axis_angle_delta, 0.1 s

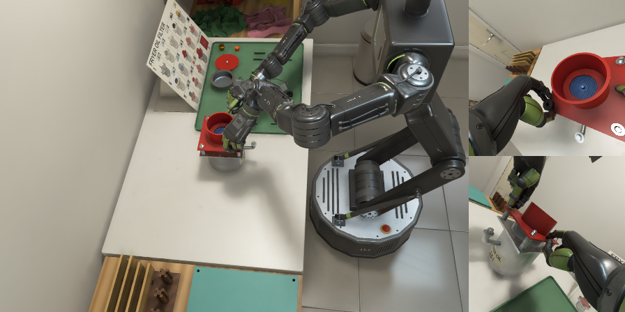R 571 66 874, 41 41 -81, 58 57 58, 0, tips 33 78 94, 29 110 121, 6 40 64, -10 38 58, -22 38 55. L 536 237 927, -1 0 -100, -73 -68 0, 27, tips 16 -26 124, 24 -68 126, 7 -68 125, -10 -40 65, -22 -39 58. Base. Camera 331 1073 2087, 15 -56 -82, -99 -12 -9

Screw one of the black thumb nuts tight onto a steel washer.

right position: -0.1 -0.1 -0.5; rotation: -0.87 0.49 -0.09 1.0; thumb: 0.1 0.0 0.0; index: -0.1 -0.9 0.3; middle: 0.0 -0.1 0.0; ring: 0.0 0.0 0.1; little: 0.0 0.0 0.0
left position: 0.0 0.0 0.0; rotation: 0.02 -0.01 1.00 27.0; gripper: 2.8; thumb: 0.0 -0.1 0.0; index: 0.0 -0.2 0.0; middle: 0.0 0.1 0.0; ring: 0.0 0.0 0.1; little: 0.1 0.0 0.1
base: 0.0 0.0 0.0
